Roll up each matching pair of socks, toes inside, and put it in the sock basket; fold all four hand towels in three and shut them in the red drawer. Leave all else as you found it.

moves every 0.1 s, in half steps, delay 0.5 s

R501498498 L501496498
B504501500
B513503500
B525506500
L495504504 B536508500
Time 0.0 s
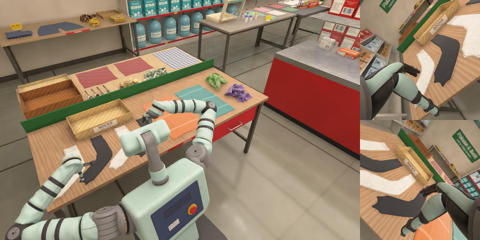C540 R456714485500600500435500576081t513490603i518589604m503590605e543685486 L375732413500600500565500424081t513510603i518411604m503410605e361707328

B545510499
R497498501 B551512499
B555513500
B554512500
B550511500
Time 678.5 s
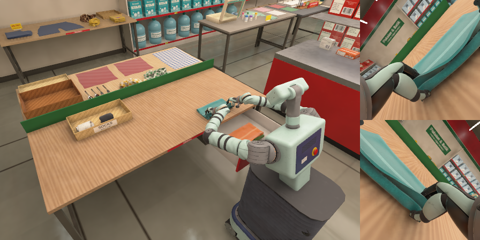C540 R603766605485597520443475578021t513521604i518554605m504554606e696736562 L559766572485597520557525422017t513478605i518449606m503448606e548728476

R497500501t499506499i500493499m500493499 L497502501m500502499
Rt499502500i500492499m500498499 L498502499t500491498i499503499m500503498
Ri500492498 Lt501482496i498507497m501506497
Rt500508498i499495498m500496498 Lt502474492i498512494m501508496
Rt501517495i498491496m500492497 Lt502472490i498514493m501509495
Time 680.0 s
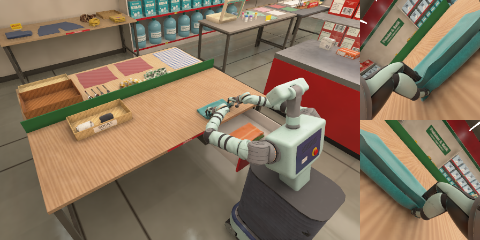C540 R603766605485597520443475578005t512527605i514544605m502545606e695736562 L558766573486597520557525421006t513476605i519459605m503456605e549727476

R500466500m501491495 L498468499
R500470500i495485493 L498470499
R498476499 L498478499
R498482499 L498482499
R499490497 L498488499
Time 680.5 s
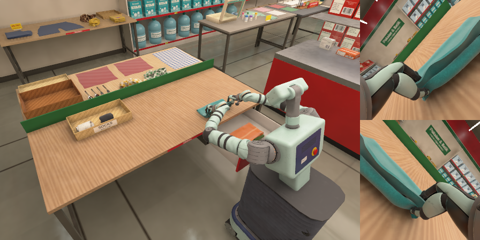C540 R602761606485597520443475578005t516526605i521543606m503545606e695734563 L558761574486597520557525422005t514475605i519458605m503457605e548726477

R499494497
hold
hold
R497486501 L498488499
R495474504 L496474502
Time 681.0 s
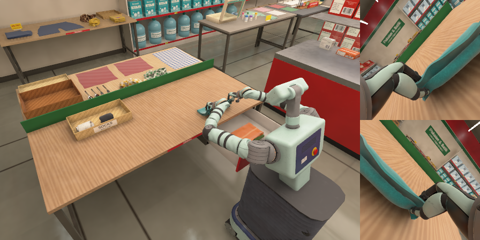C540 R602755607485597520443475578005t516527605i520543606m504544606e694730564 L557755574485597520557525422005t514475605i519458605m504457605e547722477

R495462504 L495462504
R495454504502500501500 L497454505502500501500
R498446503 L498446503
R500440500 L500440500502500501500
R504434493 L504436493
R512434486 L512434486e498466503
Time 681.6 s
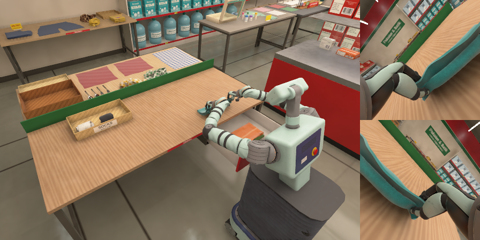C540 R601753607485597520443475578005t516527605i520543606m504544606e693729565 L557753575485597520557525422005t514475605i519458605m504457605e547720478

R518442481 L518442481
R523454477 L523454477
R530470474 L529470471
R536482471 L537482470
R546490468 L547490469498500499500
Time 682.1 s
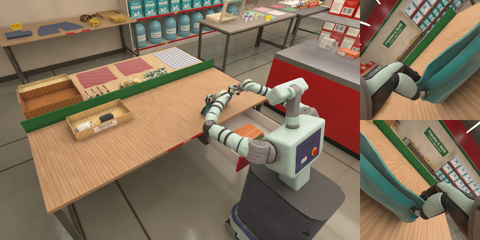C540 R601738608485597521443475578005t516527605i520543606m504544606e692722566 L556739576485597521557526422005t514475605i519458605m504457605e547714479

R554492467 L554492467
R557492466498500499500 L557494466
R558496467 L558496467
R557500469 L556500470
R555504472 L555504472e515496513
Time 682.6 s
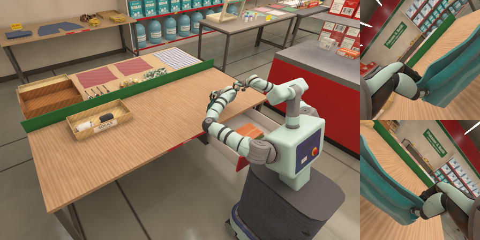C540 R608728602485597521443474578005t516527605i520543606m504544606e698718567 L564729570485597521557526422005t514475605i519458605m504457605e546709479

R557510476 L557510473
R557516476 L557516476
R552522480 L552520480
R546526485 L546524483
R537532489 L537532489
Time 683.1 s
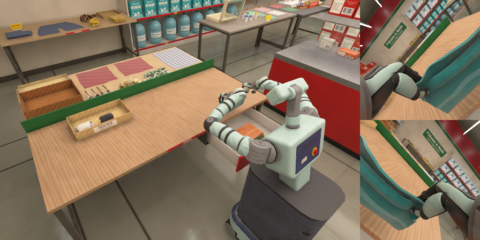C540 R624728594485597521443474578005t516527605i520543606m504544606e715714564 L579728562485597521557526422005t514475605i519458605m504457605e549710481

R530538491 L530540491
R525548495 L523550494
R519554496 L518554495
R511556498 L509556497
R504554498 L504554498
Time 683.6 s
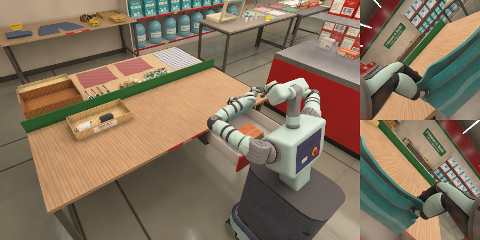C540 R638734589485597521443474578005t516527605i520543606m504544606e732710557 L594734557485597521557525422005t514475605i519458605m504457605e554710485

R501550498 L501550498
R501544498 L501544498
R499534497 L499534497
R499522497 L499522497
R499510497 L499510497
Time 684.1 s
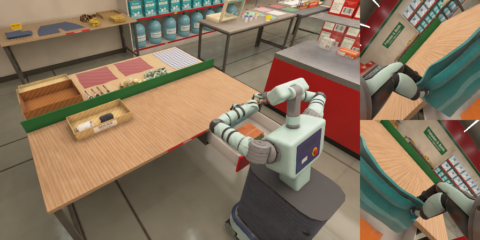C540 R644748588485597520443475578005t516527605i520543606m504544606e739713552 L600748556485597520557525422005t514475605i519458605m504457605e558719486

hold
hold
hold
hold
hold
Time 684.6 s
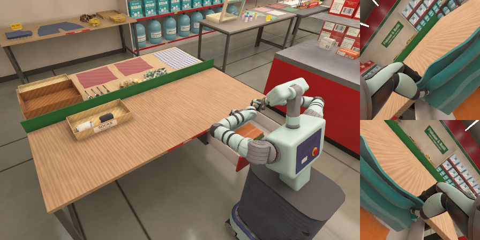C540 R645760589485597520443475578005t516527605i520543606m504544606e739721551 L600760556485597520557525422005t514475605i519458605m504457605e559725485

hold
hold
R499502497 L499502497
R499510497 L499510497
R501520498 L499520497e500504500
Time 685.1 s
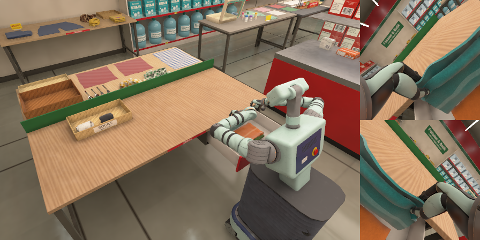C540 R645760589485597520443475578005t516527605i520543606m504544606e739722551 L600760556485597520557525422005t514475605i519458605m504457605e559726485

R501526498 L499526497
R499530497e494520498 L499530497
R501532496 L501534496
R503530492 L504532491
R506526487 L507526486
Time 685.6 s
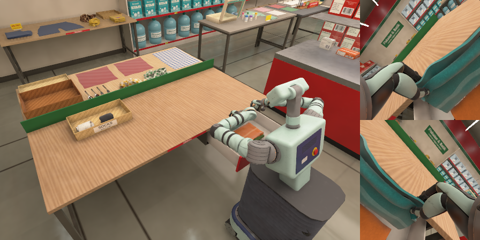C540 R644762589485597520443475578005t516527605i520543606m504544606e739723551 L600762556485597520557525422005t514475605i519458605m504457605e559726485

R515522478 L515520478498500499500
R519516472498500499500 L519516472
R521514469497500498500 L520514467498500499500
R520514467497500498500 L520516467497500498500e505512496
R517516471493500496500 L519518472493500496500
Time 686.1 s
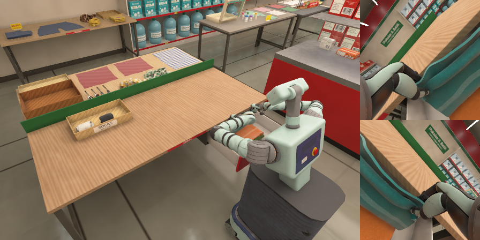C540 R645771588485597520443475578005t516527605i520543606m504544606e739728549 L600771556485597520557525422005t514475605i519458605m504457605e560730484

R517520475491500492500 L517520475492500494500
R516522477491500492500 L515522474490500493500
R516524477490500493500t500525490 L514524476490500493500
R516524477490500493500 L516524477488500492500
R516524477490500493500 L516524477488500492500
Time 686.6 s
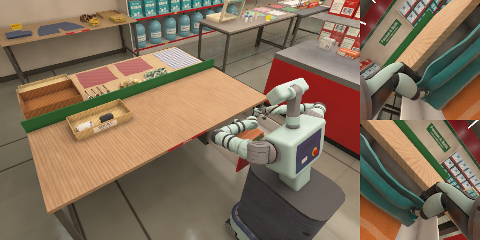C540 R650777581486597518443477579005t516527605i520543606m504544606e743729545 L605777549486597518557523421005t514475605i519458605m504457605e561735482

R513524477488500492500 L513524477491500492500i497514493
R513526477488500492500 L512526479491500492500
R513526480490500493500 L512526479490500493500
R513524480491500492500 L512524479490500493500e504506498
R511520481490500490500 L512520482488500492500
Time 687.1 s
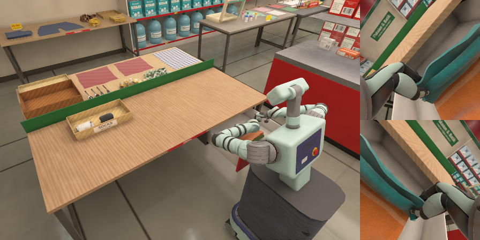C540 R655784575493599510442488580005t516526605i520543606m504544606e745729544 L610784542493599509558512420005t514475605i519459605m504457605e563740481

R508514484487500491500 L510516485487500491500
R508510488488500492500 L506510487488500492500i498514493
R506506492493500496500 L505506489493500493500
R502500494497500498500 Lt502473490
hold
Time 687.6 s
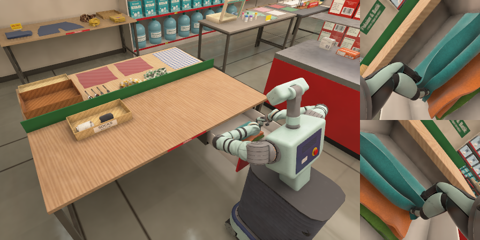C540 R659792569500600500441500581005t516526605i520543606m504544605e745730543 L614792537500600500559500419005t513475605i518459605m504458605e564743479

hold
Lm500507497
hold
Li498515493
hold
